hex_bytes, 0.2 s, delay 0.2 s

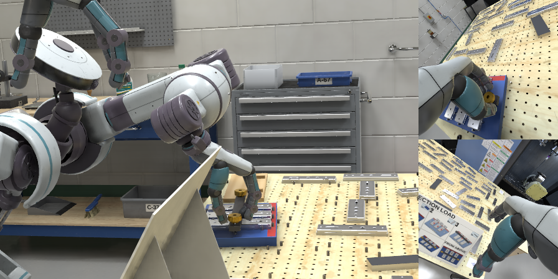R -191 78 903, 0 100 0, 98 0 -22, 119, tips 21 -14 152, 30 130 154, 6 130 155. L 30 448 1439, 0 100 0, -89 -1 -46, 36, tips 21 -30 153, 34 -86 154, 9 -86 154. Camera 521, -1 19 98, 100 6 0

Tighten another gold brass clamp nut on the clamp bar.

80180080080080080000080080080080080080080080080080180381380E7EC81BC098027BA800800829800800833801
